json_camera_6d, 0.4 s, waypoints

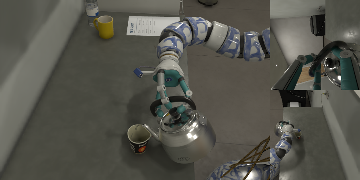R 85 44 722, -11 81 -57, 59 52 62, 41, tips 0 13 133, 31 20 146, -25 27 145. Camera 1529, 0 -72 -69
{"arm": {"position": [0.085, 0.044, 0.722], "rotation": [-0.799, 0.269, 0.538, 0.591, 0.517, 0.620], "gripper": 0.041, "thumb": [0.000, 0.013, 0.133], "index": [0.031, 0.020, 0.146], "middle": [-0.025, 0.027, 0.145]}}

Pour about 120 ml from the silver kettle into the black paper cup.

{"arm": {"position": [0.081, 0.042, 0.722], "rotation": [-0.769, 0.304, 0.563, 0.632, 0.500, 0.592], "gripper": 0.048, "thumb": [0.000, 0.016, 0.130], "index": [0.034, 0.019, 0.146], "middle": [-0.034, 0.019, 0.146]}}
